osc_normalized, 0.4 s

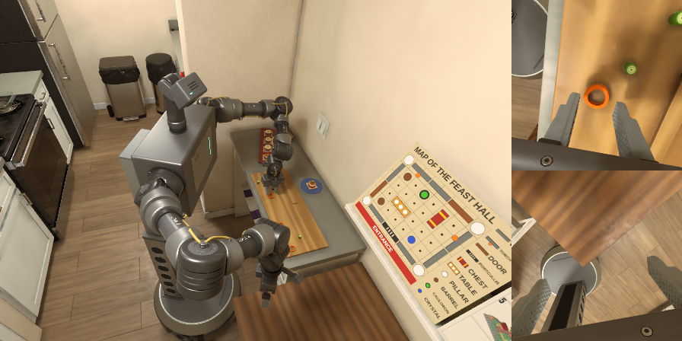R 458 -349 261, 0 0 -100, 0 -100 0, 110. L 389 265 54, 0 0 -100, 89 46 0, 39. Base. Camera 461 -805 1217, -11 72 -69, 98 19 4

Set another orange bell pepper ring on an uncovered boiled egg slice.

[0.000, 0.000, 0.000, 0.000, 0.000, 0.000, -1.00, 0.000, -0.001, -0.132, 0.000, 0.000, 0.000, 0.30, 0.000, 0.000, 0.000]
